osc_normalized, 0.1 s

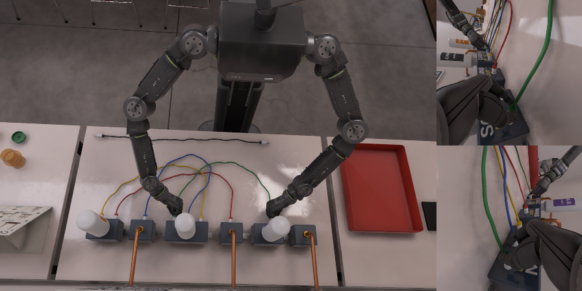R 530 -274 40, 61 1 -79, -2 100 0, 0, tips 16 31 104, 18 46 105, 6 37 55, -8 33 50, -18 33 45. L 527 139 40, 60 1 -80, -1 100 0, 4, tips 11 -27 104, 14 -49 105, 6 -37 57, -8 -35 51, -18 -34 46. Base. Camera 785 -166 1381, -40 5 -92, -2 100 6

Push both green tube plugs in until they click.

[-0.011, -0.001, 0.001, 0.000, 0.000, 0.000, 1.00, 0.000, 0.000, 0.000, 0.000, 0.000, 0.000, 0.000, 0.000, 0.000, 0.000, 0.006, -0.008, 0.000, 0.000, 0.000, 0.001, -0.003, 0.000, 0.000, 0.000, 0.000, 1.00, 0.000, -0.007, -0.006, 0.001, 0.006, -0.006, 0.000, 0.000, 0.000, -0.006, 0.001, -0.004, 0.000, 0.000, 0.000, 0.000, 0.000, 0.000]
